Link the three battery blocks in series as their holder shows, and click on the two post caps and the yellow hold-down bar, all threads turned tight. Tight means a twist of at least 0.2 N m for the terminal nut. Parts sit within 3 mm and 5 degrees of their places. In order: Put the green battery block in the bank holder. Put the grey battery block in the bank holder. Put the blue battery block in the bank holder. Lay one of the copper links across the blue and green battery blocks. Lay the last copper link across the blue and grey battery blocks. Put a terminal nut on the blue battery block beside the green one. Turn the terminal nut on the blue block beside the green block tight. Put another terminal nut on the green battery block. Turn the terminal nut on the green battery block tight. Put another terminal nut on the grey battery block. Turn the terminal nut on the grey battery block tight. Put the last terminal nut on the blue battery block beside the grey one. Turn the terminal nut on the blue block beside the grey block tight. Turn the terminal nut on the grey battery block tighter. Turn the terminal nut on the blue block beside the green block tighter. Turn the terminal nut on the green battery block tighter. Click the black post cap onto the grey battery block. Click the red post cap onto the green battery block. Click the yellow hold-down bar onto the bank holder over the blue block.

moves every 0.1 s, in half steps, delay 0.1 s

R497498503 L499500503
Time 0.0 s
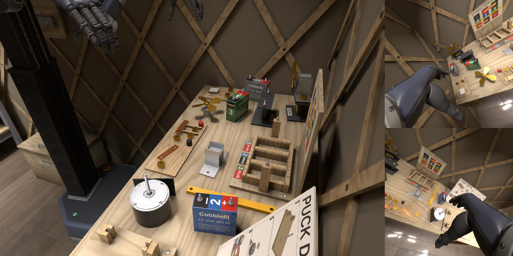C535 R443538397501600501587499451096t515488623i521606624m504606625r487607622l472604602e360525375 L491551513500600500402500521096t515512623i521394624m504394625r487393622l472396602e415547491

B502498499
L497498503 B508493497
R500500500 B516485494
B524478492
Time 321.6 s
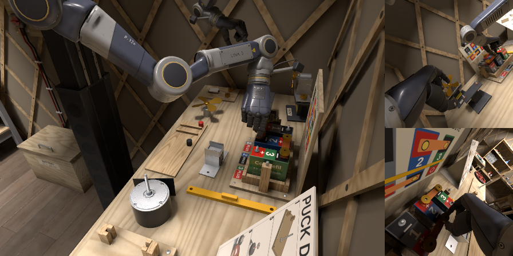C535 R545610400499600500478500403004t509534623i516561624m507544563r490542556l478542551e484560389 L542577495537585463441552561031t515485625i515422625m506457574r490459566l478461559e537500484

Rt510506499i501494499r500501499
Rt503502500i500498500r500499500
Rt500499500i500501500m500499500
Rt500498500i500502499
Rt501498500i500502499
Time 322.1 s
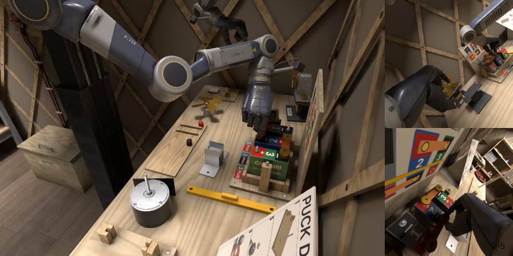C535 R546610400500600500478500403008t507531623i515564625m507544563r490541556l478542551e485560389 L543577495537585463441552561031t515485625i515422625m506457574r490459566l478461559e537500484

hold
hold
hold
Rt502500499
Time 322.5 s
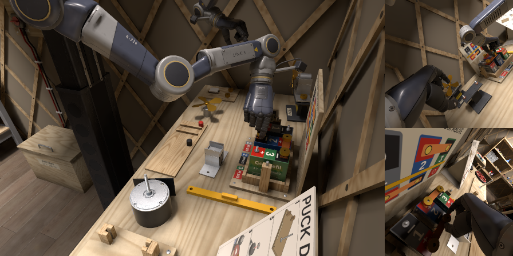C535 R546609400500600500478500403011t508529623i515566624m507544563r490541556l478542551e485560389 L543577495537585463441552561031t515485625i515422625m506457574r490459566l478461559e538500484

hold
R499498498t502501499
R497488499
R497478499t501502500
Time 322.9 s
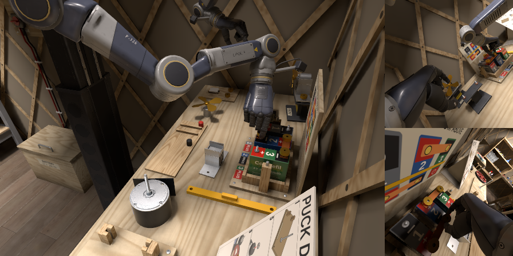C535 R546609400500600500478500402011t509528622i515566624m507544563r490541556l478542551e485560388 L543577495537585463441552561031t515485625i515422625m506457574r490459566l478461559e537500484

R497476499e513482487
R497478499t501499501m500500503r500499502l500499501e516476480
R497486497t503497502i500501501m500499506r500499503l501497503e511484488
Rt504496502i500502501m499499508r500499507l500499504
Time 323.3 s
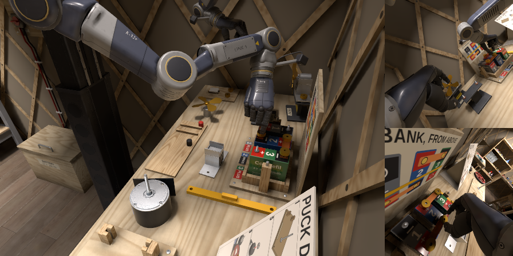C535 R546604400500600500478500402011t511528623i515566625m507543566r490540558l478541552e487557385 L543577495537585463441552561031t515485625i515422625m506457574r490459566l478461559e537500484

Rl500499503
Ri500501500m499501504
Rt501499500m500500502r500500502l500500502
Rt501496501i500506501m500500505r500501501
Rt501485502i500518502m499503522r500501501l501500501
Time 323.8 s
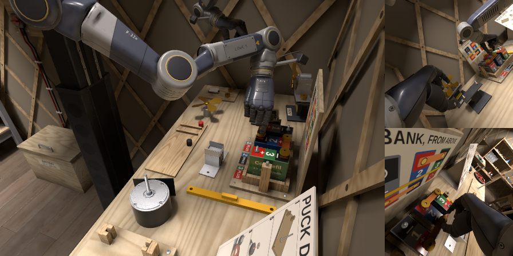C535 R546604400500600500478500402015t514525625i515569625m506543572r490540564l478540556e487557385 L543577495537585463441552561031t515485625i515422625m506457574r490459566l478461559e537500484

Rt500472501i503527501m498523544r500500501l501500501
Rt500469498i506528498m498556546r500500502l500500501
Rt501477496m500554528l500500502
Ri506509498m502540507r500500501
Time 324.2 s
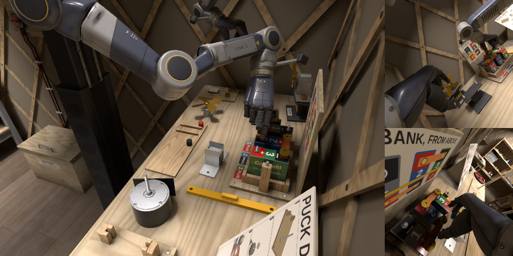C535 R546604400500600500478500402080t515495625i519600626m504580624r490540566l478540557e487557385 L543577495537585463441552561031t515485625i515422625m506457574r490459566l478461559e537500484

hold
hold
Rl500499501
Rm500501500
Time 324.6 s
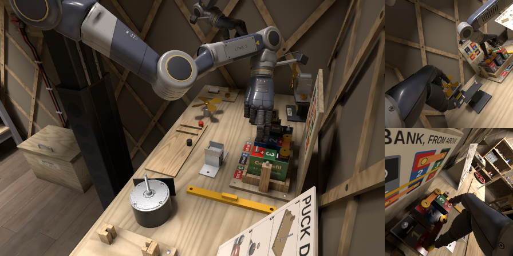C535 R546604400500600500478500402096t516488623i524604625m506606625r490540566l478539560e487557385 L543577495537585463441552561031t515485625i515422625m506457574r490459566l478461559e537500484

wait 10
R497498497500486500500t499509501i500496500m500495500
R497496497500468500500t499517501i500488500m500488500
R497494497500452500500t500516501i500489500m500488500
R496494495500440500500t500513500i500493499m500488500
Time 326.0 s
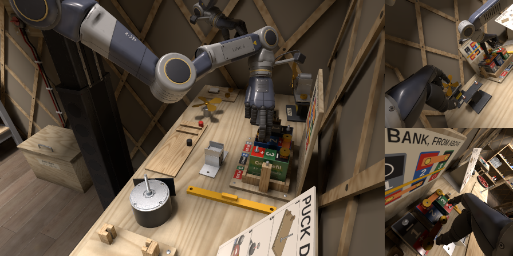C535 R547604400500600500494500400081t515500624i524595627m506598625r490540566l478539560e484559380 L543577495537585463441552561031t515485625i515422625m506457574r490459566l478461559e537500484

R496494495500434500500t500514500i500491499m500488500e474514443
R497496497500434500500t500514500i500489500m500488500
R497498499500434500500t500513500i500488500m500488500
R497498499499434498500t500510500i500488500m500488500e467506442
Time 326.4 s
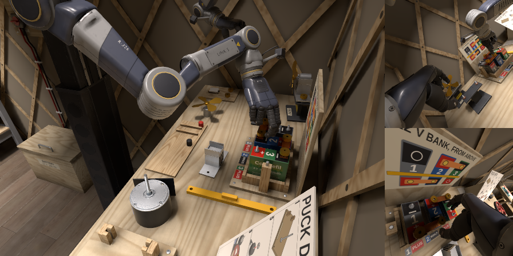C535 R546603399500600500543500410051t515517624i524583625m506583625r490540566l478539560e478562368 L543577495537585463441552561031t515485625i515422625m506457574r490459566l478461559e537500484

R496498499500434500500t500501500i500488500m500488500
R496498499500432500500t500501500i500495500m500495500
R497496499502432499500t500499500m501500500
R497496497502434499500t500505499i500499499m500499499r500500499l501500499e463494447
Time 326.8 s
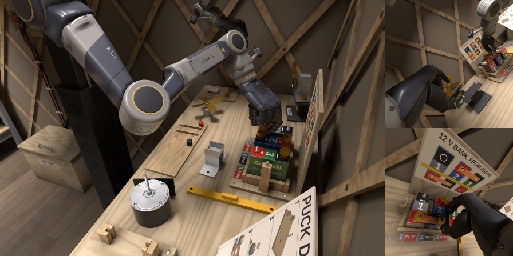C535 R546603400500600500582500443035t515521624i524571625m506571625r490540566l478539560e469563356 L543577495537585463441552561031t515485625i515422625m506457574r490459566l478461559e537500484

R497498497500434500500t500502500i500497500m500498500r500500499l501500500
R497498499500434500500t500502500i500498500
R497498499500434500500t501506499i499496500m500496500r500500498l500501499e474480456
R499500498499438498500t500501500i500499500m500499500r500500501l500501500
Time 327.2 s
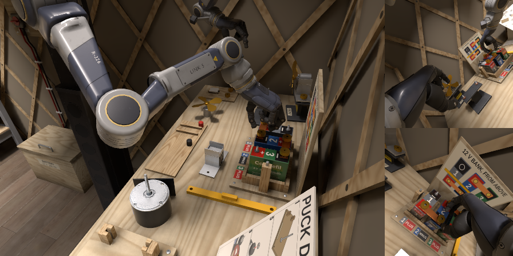C535 R546603399500600500600500491030t515524624i524569625m506570625r490540566l479539559e462560346 L543577495537585463441552561031t515485625i515422625m506457574r490459566l478461559e537500484

R499508498501452497500t500499500r500500501l500500501
R497518499502470499500i500502500
R497514499500486500500i500501500
hold
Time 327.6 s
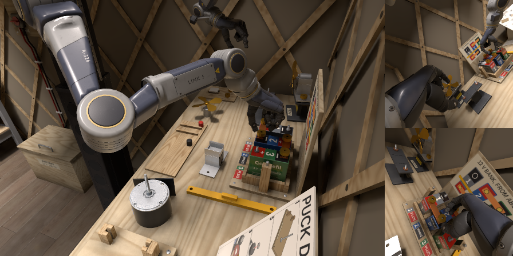C535 R546605399500600500598500522029t515525624i524569625m506569625r490540566l479539560e460558343 L543577495537585463441552561031t515485625i515422625m506457574r490459566l478461559e537500484

hold
R497498499500500500500
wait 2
R497508503
R496516506t500504500i500498500m500498500r500500499l500500499
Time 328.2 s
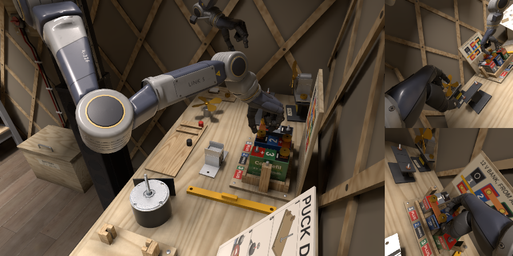C535 R546605399500600500597499523029t515525624i524569625m506569625r490540566l479539560e460559343 L543577495537585463441552561031t515485625i515422625m506457574r490459566l478461559e537500484

R496518506t500501500i500499500m500499500r499500500
R496516506t500504500i500498500m500498500r500500499
R497508503t500499500i500501500m500501500r500500501
Rm500501500
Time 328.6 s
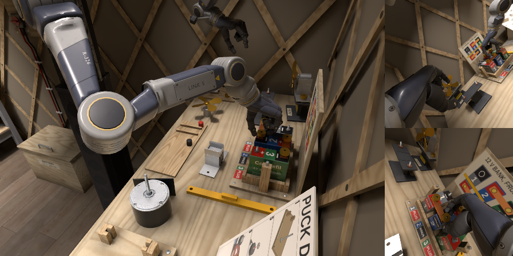C535 R546609400500600500597500523025t515527624i524568625m506567625r490540566l479539559e459560344 L543577495537585463441552561031t515485625i515422625m506457574r490459566l478461559e537500484

Ri500501500l500500501
hold
Rt500503500i500496500m500496500
Rt500504500m500495500
Ri500496500m500495500r500500499
R497500499501500502500t500503500i500495500m500495500
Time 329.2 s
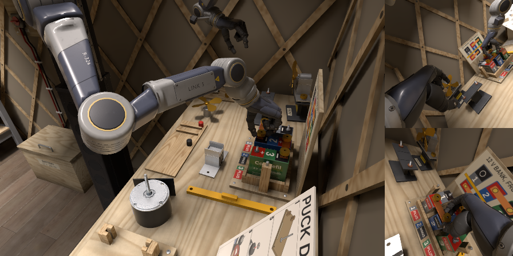C535 R546609400500600500597500523021t515529624i524566625m506565625r490540567l478539560e459560344 L543577495537585463441552561031t515485625i515422625m506457574r490459566l478461559e537500484

Rt500503500m500501500
Ri500499499m500498499l501500499
R496500499500506500500t501511497i499495498m500494497r500500498l501500498
R497500499500534500500t501515495i499493497m499491496r500500497l501500497e508512516
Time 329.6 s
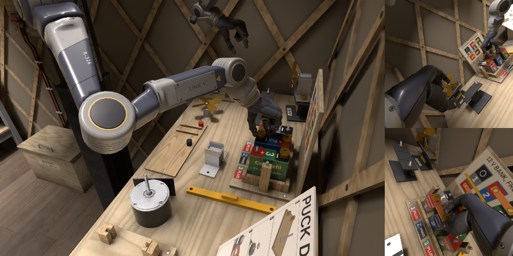C535 R546609400499600500598500522019t515530624i524564625m506564625r490540566l479539559e459560344 L543577495537585463441552561031t515485625i515422625m506457574r490459566l478461559e537500484

R498498501500566500500t501513496m499492497r500500497
R498498501498590501500t502515496i498491498m499490497r500500497l501500497
R499498503497600499500t505517495i498490498m500490497r500500497e546520571
R499498503499592498500t507519493i498489497m500490496r500500497l500500498
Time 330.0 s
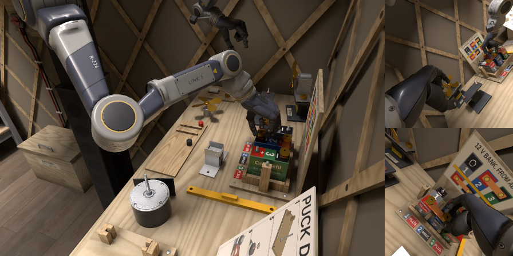C535 R546610400499600501595501469016t512532624i524563625m506563625r490540562l479539556e465566356 L543577495537585463441552561031t515485625i515422625m506457574r490459566l478461559e537500484

R497498499500574500500t508520493m500488495r500500497l500500498
R496498499500542500500t509521493l500500498
R497498499500514500500t511520493r500501497l500501498
R498498501500502500500
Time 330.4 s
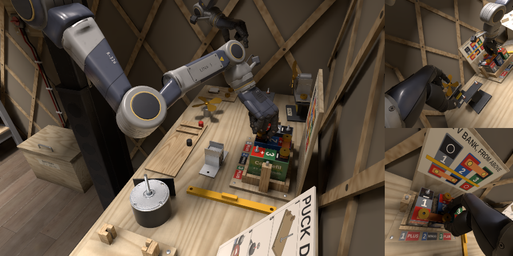C535 R546609400500600500573500431015t510532623i525562625m506562625r490540559l479539553e470567363 L543577495537585463441552561031t515485625i515422625m506457574r490459566l478461559e537500484

hold
Rt509516495i498492497m499493497l500501499
R499498503500498500500t503505499i499497499m500497499l501500500
R498498501500492500500t500499500i500501500m500501500r500500501l500499501
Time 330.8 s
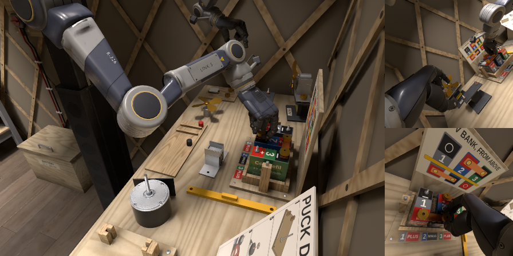C535 R546609400500600500573500431015t510532623i525563625m506562625r490541557l479541552e471567363 L543577495537585463441552561031t515485625i515422625m506457574r490459566l478461559e537500484

R498498501500470500500t500498500i500502500m500502500l500499501e486496473
R498500501500444500500t501497500i500503500m500503500
R497500499502426499500t501496500i500504500m500504500e461494443
R495498498502418499500i500503500
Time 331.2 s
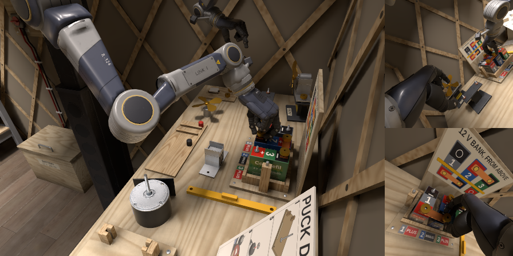C535 R546610401499600500593500463023t510528624i525566625m506566625r490541558l478540553e465566355 L543577495537585463441552561031t515485625i515422625m506457574r490459566l478461559e537500484

R497498497500424500500r500500501l500500501
R497498499500440500500t502499500i499501500m500501500r500500503l500500503e482476460
R497498499502466499500t503499501r500500504
Rt503499501l500500503
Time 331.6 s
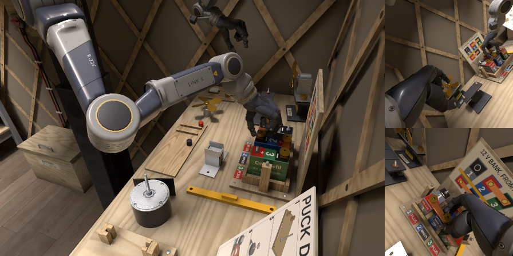C535 R546609400500600500600500507027t512526624i524568625m506568625r490540561l478540555e460562346 L543577495537585463441552561031t515485625i515422625m506457574r490459566l478461559e538500484

Rt503499501r500500502l500500503
Rt502500500r500500502
Rt501505500i500496500m500496500r500500504l501500503
Rt500506500m500495500
Rt500505500i500495500m500495500
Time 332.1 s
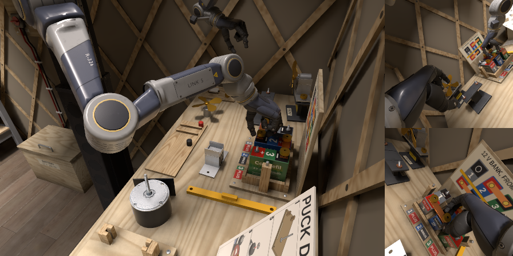C535 R546609400500600500600500507023t515528624i524566625m506566625r490540565l479539559e460562346 L543577495537585463441552561031t515485625i515422625m506457574r490459566l478461559e538500484

Rt500505500i500495500m500499500
Rt501505499i499498500m500497499
Rt502514495i498494498m500493497r500500497l500500498
R497500499500506500500t503522492i498490496m500489495
R498500501500530500500t502517494i499492497m500491496r500500497l501500497
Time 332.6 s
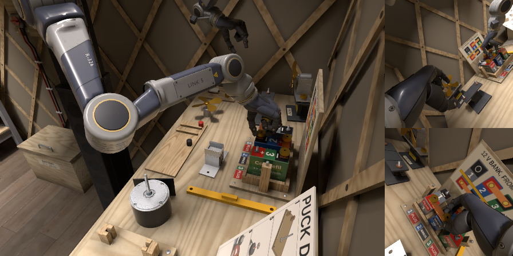C535 R546609400500600500600500507018t515531624i524564626m506564625r490540565l479540559e460562347 L543577495537585463441552561031t515485625i515422625m506457574r490459566l478461559e538500484

R498498501500556500500t502518494i499491497m499490496r500500497
R498498501500574500500t504521493i498490497m499489496l501500498e532518550
R498498501498584501500t506523491i498489496m499488495r499500497l500500498
R498498501497578499500l500500498
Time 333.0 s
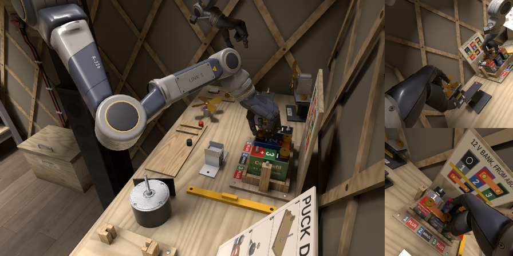C535 R546609401499600501593501463016t512532624i524563625m506563625r491540561l479540556e466567357 L543577495537585463441552561031t515485625i515422625m506457574r490459566l478461559e537500484

R498498501499562498500t508523492r500500497l500500498e538496548
R497498499500536500500t510522492i497491497r500501497l500501498
Rt513522492l500501498
hold
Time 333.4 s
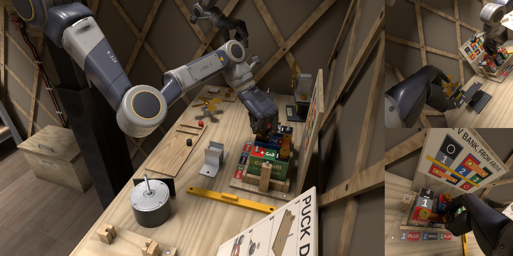C535 R546610401500600500572500431014t509533623i524563625m505562625r490541558l479540553e471566363 L543577495537585463441552561031t515485625i515422625m506457574r490459566l478461559e538500484

Rt513522492i498489497r500501499l500501498
Rt509517494i498491497m500493497
R499498503500498500500t503506499i499497499m500498499l501500500
R499498503500492500500t499499500i500501500m500501500r500499501l500499501
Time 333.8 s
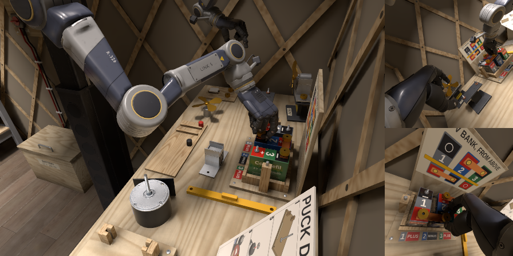C535 R546609400500600500573500431015t510533623i524564625m505562625r490542557l478541551e471566363 L543577495537585463441552561031t515485625i515422625m506457574r490459566l478461559e538500484

R498498501500470500500t500498500i500502500m500502500
R497500499500444500500t501497500i500503500m500503500
R496500499502424499500t501497500i500503500m500503500e461494442
R495498498502416499500i500502500m500503500
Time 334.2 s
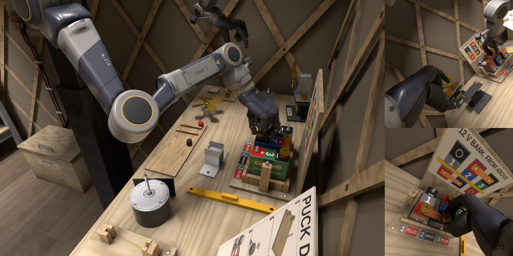C535 R546610401499600500593500464022t510529624i524567625m505566625r490541558l478540552e465566355 L543577495537585463441552561031t515485625i515422625m506457574r490459566l478461559e538500484

R497498497500426500500i500499500
R497498497500442500500t501498500i500499500r500500501l501500502e482478460
R497498499502466499500t503498500i499500500r500500504l501498503
Ri500501500m501500500
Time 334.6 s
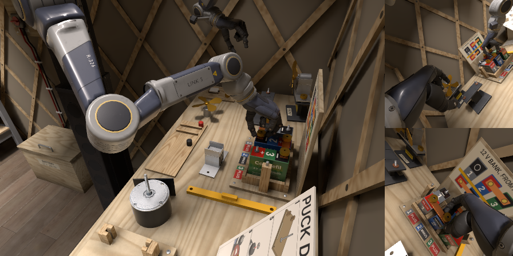C535 R546609400500600500600500507025t511527623i524567625m505567625r490541559l479540554e460562346 L543577495537585463441552561031t515485625i515422625m506457574r490459566l478461559e537500484

Rr500500503l500499502
R497500499t502499500m501501500r500500502l500500502
Rt503502501i500497500m500497500r500500505l500500504
Rt502503501i500496500m500496500
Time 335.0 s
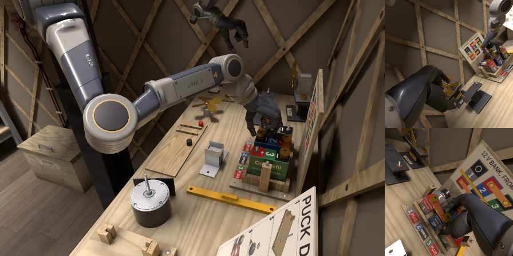C535 R546609400500600500600500507026t514526624i524567625m506567625r490540564l478539557e460562346 L543577495537585463441552561031t515485625i515422625m506457574r490459566l478461559e537500484

Ri500496500
Rt500504500i499501500m500501500
Rt500505500m500501500
hold
R497498499500506500500t501508498i500494499m500495499r500500499l501501499
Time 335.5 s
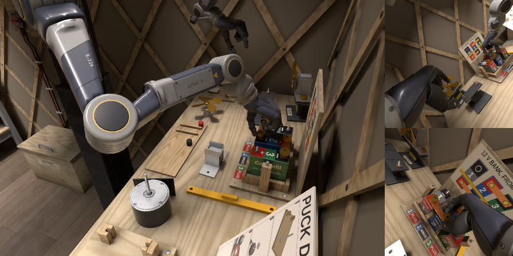C535 R546609400500600500600500507021t515531625i523567625m506566625r490540566l478539559e460562346 L543577495537585463441552561031t515485625i515422625m506457574r490459566l478461559e537500484

R498500501500530500500t502518493i499488497m499490496r500500497l501501498
R499500503500556500500t503526489i498484495m499486494l501500497
R499498503500574500500r500500497l501500497e532516550
R498498501498584501500t507526490m500488496r500500497
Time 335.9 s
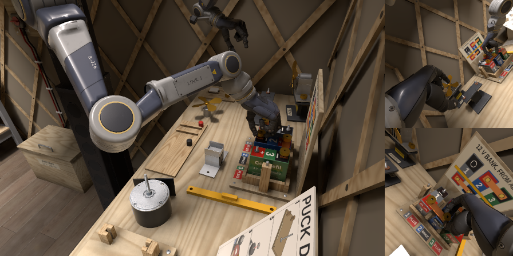C535 R546610400499600501598501478015t511533623i524564625m506563624r490540564l479539557e463566354 L543577495537585463441552561031t515485625i515422625m506457574r490459566l478461559e537500484

R498498501497578499500t510525490l500500498
R498498501497562499500r500500497l500500498
R497498499500536500500
Rt513525490i497486496r499500497l500501498e515492506
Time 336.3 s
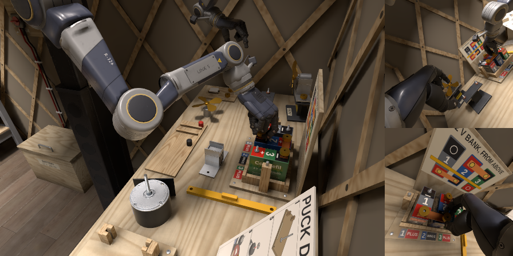C535 R546610400500600500574500432013t509534623i524563625m506562624r491540560l479539554e470567364 L543577495537585463441552561031t515485625i515422625m506457574r490459566l478461559e538500484

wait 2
Rt511519493i498489496m500493497r500501499l500500499
Rt504507498i499496499m500498499r500501500l501500500
Rt500499500i500501500m500501500r500500501l500500501
Rt500498500i500502500m500502500l500500501
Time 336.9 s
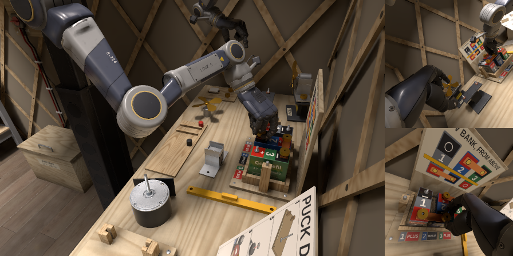C535 R546610400500600500572500431015t509533623i525564625m506562625r490541558l479540552e471566363 L543577495537585463441552561031t515485625i515422625m506457574r490459566l478461559e537500484

Rt501497500i500503500m500503500
Rt501496500i500504500m500504500
Rt504493501i500504500m500506500r500500502l500500502
Rt504494501i499502500
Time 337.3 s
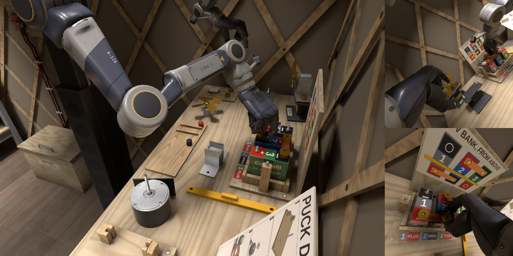C535 R546610401500600500572500431023t509529623i525568625m506566625r490540559l478540553e471566363 L543577495537585463441552561031t515485625i515422625m506457574r490459566l478461559e537500484

Rt504496501m500502501r500500502
Rt503499500r500500502l500500502
R497498499t502500500r500500502
Rr500500502
R498496501r500500502l501500502
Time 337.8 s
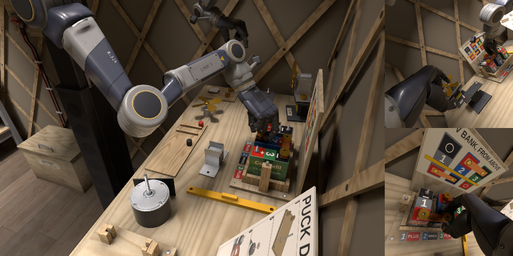C535 R546609401500600500572500431030t514525624i524570625m506569626r490540563l478540556e471566363 L543577495537585463441552561031t515485625i515422625m506457574r490459566l478461559e537500484

R499482503500494500500r500500502
R500470506500486500500r500500502
R503472516500468500500r500500502l500500501
R507482525500452500500
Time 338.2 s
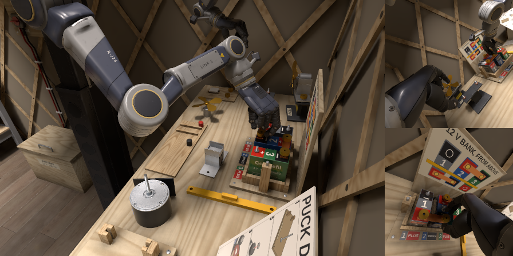C535 R547605402499600500578500437030t515525624i524570625m506569626r490540565l479540558e471565362 L543577495537585463441552561031t515485625i515422625m506457574r490459566l478461559e537500484

R509490526500444500500l500499501
R510494528502442499500e495486472
R510494528502442499500e497482473
R508494529501442497500e499484479
